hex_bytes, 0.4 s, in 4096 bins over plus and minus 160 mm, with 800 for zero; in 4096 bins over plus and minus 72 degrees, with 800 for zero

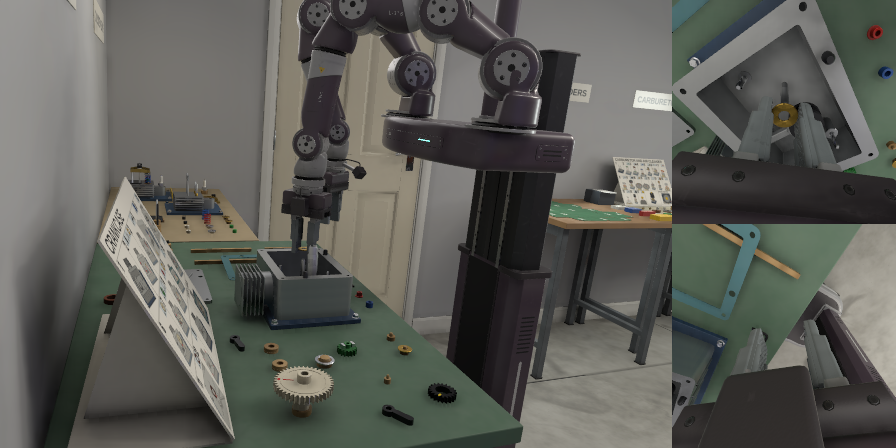R 7 295 1331, 1 100 0, 50 0 86, 40. L -44 310 1078, 0 100 0, 93 0 -37, 25. Base. Camera 426, 2 23 97, 100 -8 0

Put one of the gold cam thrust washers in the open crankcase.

8008008008008008009297F97F8849800800800CC7800800800
